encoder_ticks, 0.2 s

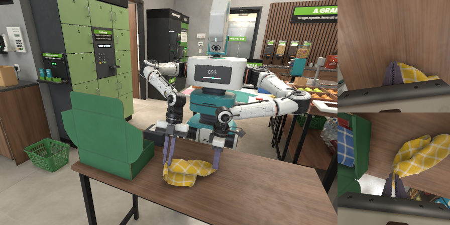R joints 97 11 -112 71 88 -64 51, 612 -54 93, 31 0 -95, -18 98 -6, 10. L joints 80 32 -98 100 79 -78 -18, 444 122 15, 1 -1 -100, 100 5 1, 2. Torso joints 402. Base. Camera 1186 205 558, -85 -38 -36, -42 91 2
3156,2176,779,2852,3046,1316,2630,10,2958,2416,935,3185,2943,1160,1847,2,402,0,0,2048

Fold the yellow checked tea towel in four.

3156,2176,779,2851,3046,1315,2630,5,2955,2415,933,3186,2942,1161,1848,2,402,0,0,2048
